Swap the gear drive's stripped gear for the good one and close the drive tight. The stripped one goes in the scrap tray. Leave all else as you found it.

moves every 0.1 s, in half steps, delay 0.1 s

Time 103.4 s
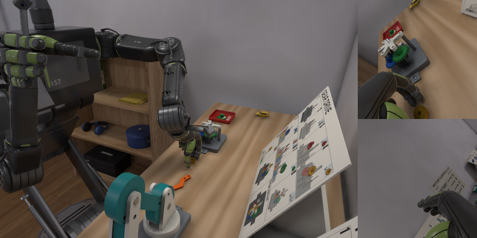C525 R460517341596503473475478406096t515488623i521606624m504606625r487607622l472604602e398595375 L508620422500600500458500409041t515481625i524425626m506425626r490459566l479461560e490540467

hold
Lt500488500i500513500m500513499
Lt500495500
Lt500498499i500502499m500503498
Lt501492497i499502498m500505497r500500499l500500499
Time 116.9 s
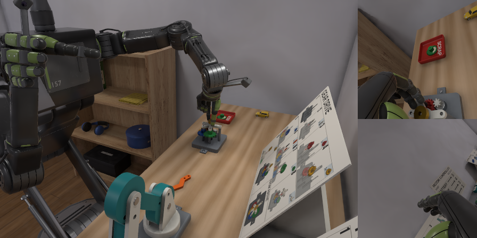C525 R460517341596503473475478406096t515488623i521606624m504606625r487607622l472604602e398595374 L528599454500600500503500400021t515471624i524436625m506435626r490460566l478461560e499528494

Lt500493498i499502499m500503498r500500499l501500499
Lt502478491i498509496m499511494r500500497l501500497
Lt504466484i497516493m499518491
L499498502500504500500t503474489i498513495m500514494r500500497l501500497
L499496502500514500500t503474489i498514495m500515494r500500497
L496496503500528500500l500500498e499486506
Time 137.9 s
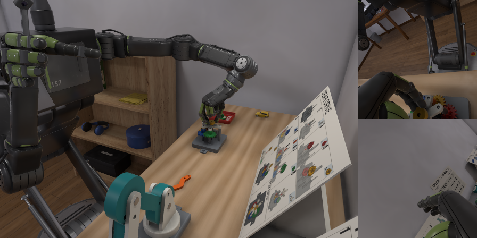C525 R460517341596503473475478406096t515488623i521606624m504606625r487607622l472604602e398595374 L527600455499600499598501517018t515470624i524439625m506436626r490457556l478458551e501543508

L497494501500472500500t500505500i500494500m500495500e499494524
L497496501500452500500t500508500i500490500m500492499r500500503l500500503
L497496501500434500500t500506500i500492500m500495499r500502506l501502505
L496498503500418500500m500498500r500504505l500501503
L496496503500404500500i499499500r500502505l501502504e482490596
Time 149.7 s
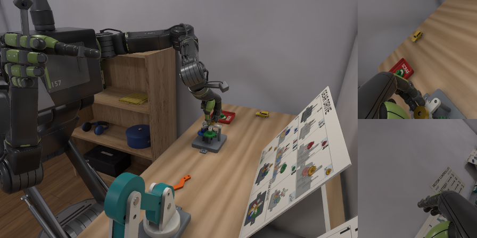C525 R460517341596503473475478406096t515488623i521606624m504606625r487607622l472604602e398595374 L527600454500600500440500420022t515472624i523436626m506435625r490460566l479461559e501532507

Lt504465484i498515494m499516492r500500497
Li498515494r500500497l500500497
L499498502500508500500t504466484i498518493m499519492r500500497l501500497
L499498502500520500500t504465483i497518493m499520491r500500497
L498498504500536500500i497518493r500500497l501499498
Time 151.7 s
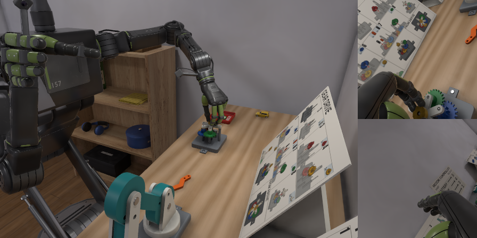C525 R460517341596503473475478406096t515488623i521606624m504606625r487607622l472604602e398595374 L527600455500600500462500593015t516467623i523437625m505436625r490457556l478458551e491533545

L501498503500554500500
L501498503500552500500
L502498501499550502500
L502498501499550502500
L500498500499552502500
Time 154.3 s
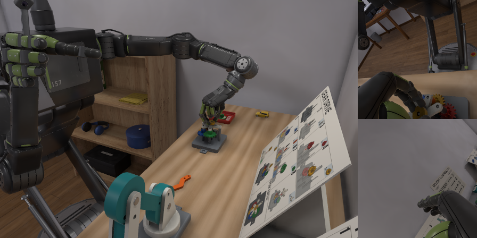C525 R460517341596503473475478406096t515488623i521606624m504606625r487607622l472604602e398595374 L528600455499600500598501518013t521466623i523439624m504437625r490457556l478458551e501540507

hold
Lt495485495i499507498m501509496
L496494498t500499500i500500501m500501500
Lt500502500i500498500m500498500
L496496500t499503500i500496500m500496500
Lt497511500i500489500m500489500r500501502l500501501
Lt494526500i500477500m501476500r500500504l501503503
Lt494536500i500469500m502469500r500501504l500501504
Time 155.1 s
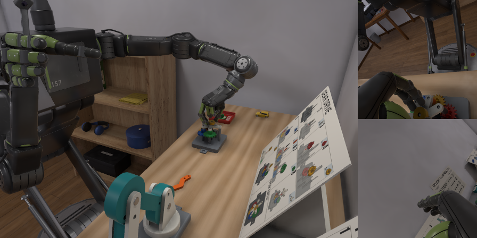C525 R460517341596503473475478406096t515488623i521606624m504606625r487607622l472604602e398595374 L528600455499600500599501517031t520475624i524429625m504428625r490458557l478459551e501540507

Lt496532499i500472500m502470500l500501503
Lr500503504l500501505
Li500492499r500502504
Lr500501505l501500504
Lr500500502
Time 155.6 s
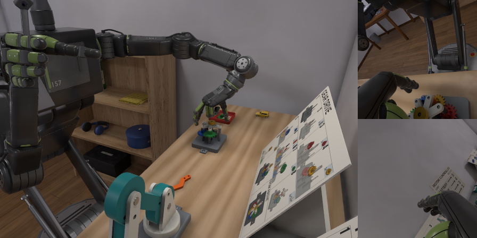C525 R460517341596503473475478406096t515488623i521606624m504606625r487607622l472604602e398595374 L528600455499600500599501517096t515512623i524396625m506394625r490460564l478461558e501540506

Lr500500502
hold
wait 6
L497484501
L497464501
L497442501497496496500e498466513
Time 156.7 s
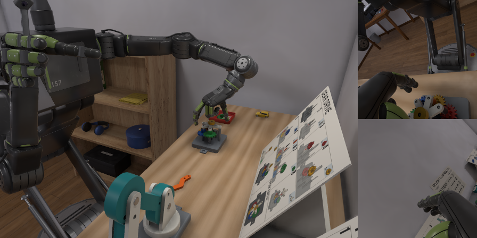C525 R460517341596503473475478406096t515488623i521606624m504606625r487607622l472604602e398595374 L528598455499600500599501517096t515512623i524394624m506393625r490460566l479461560e501539507

L496424503494490490500e497454534
L497418514492484485500e495462555
L501422534492480480500e491466573
L506438556492478480500e481472589
L510456574491476478500
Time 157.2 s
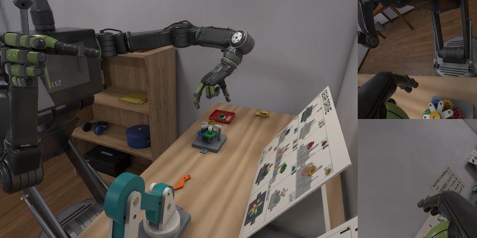C525 R460517341596503474475478406096t515488623i521606624m504606625r487607622l472604602e398595374 L529579460512599495595490530096t515512623i524394624m506393625r490460566l479461560e499528525

L513474582493476479500
L513480582492478480500
L511486568495484484500
L507488550497488487500
L504492529499492493500
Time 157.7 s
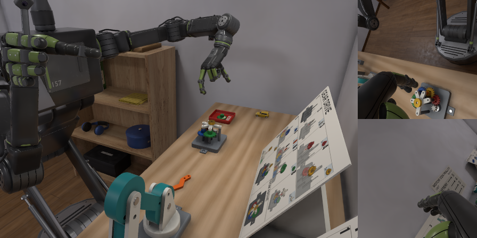C525 R460517342596503474475477406096t515488623i521606624m504606625r487607622l472604602e398595374 L534573480531595493584476548096t515512623i524394624m506393625r490460566l479461560e491530546

hold
L499496502
L497496501500500500500
hold
hold
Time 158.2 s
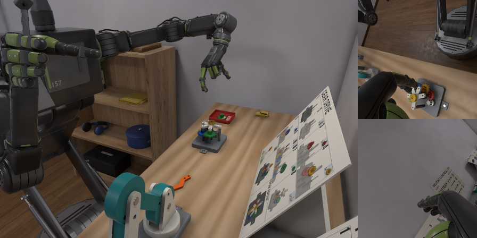C525 R460517341596503473475478406096t515488623i521606624m504606625r487607622l472604602e398595374 L534572483533594493583475550096t515512623i524394624m506393625r490460566l479461560e490530548

hold
hold
hold
hold
hold
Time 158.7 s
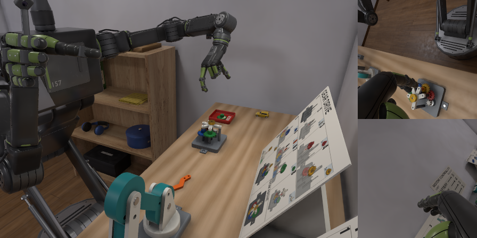C525 R460517341596503473475478406096t515488623i521606624m504606625r487607622l472604602e398595374 L534572483533594493583475550096t515512623i524394624m506393625r490460566l479461560e490530548

hold
hold
hold
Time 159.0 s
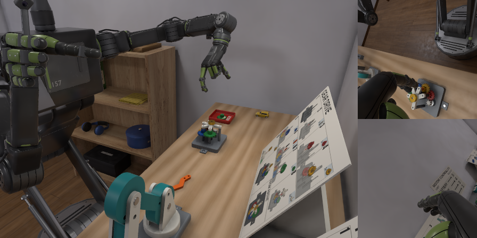C525 R460517341596503473475478406096t515488623i521606624m504606625r487607622l472604602e398595374 L534572483533594493583475550096t515512623i524394624m506393625r490460566l479461560e490530548

hold
hold
hold
hold
hold
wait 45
done
